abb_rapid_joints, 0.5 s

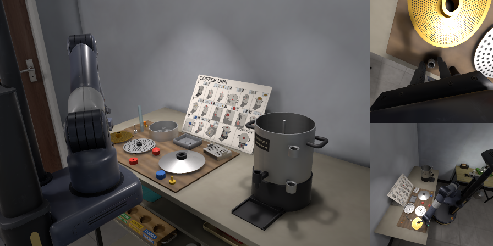R joints -58 64 69 0 47 12, 346 459 806, 0 0 -100, 72 -70 0, 31. Torso joints 541. Base. Camera -342 -832 1460, 64 67 -38, 71 -70 -6
MoveAbsJ [-58.0,64.3,68.7,0.0,47.1,12.3], vmax, fine, tool0;
g_MoveTo 31.1;
Set_torso [541.1];
Set_base [0.0,0.0,0.0];

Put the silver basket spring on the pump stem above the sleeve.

MoveAbsJ [-58.1,64.4,68.5,0.0,47.3,12.4], vmax, fine, tool0;
g_MoveTo 19.5;
Set_base [0.1,0.0,0.0];
